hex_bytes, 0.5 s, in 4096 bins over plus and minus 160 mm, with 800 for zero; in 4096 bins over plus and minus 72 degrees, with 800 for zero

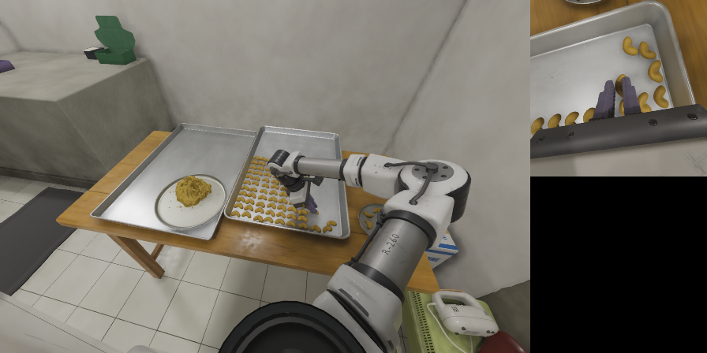R 173 578 430, 56 81 -15, -24 -2 -97, 13. Base. Camera 616, 0 70 72, 100 0 0

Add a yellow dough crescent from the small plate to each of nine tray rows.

7AB7FA8B57F680080BBE7800800800
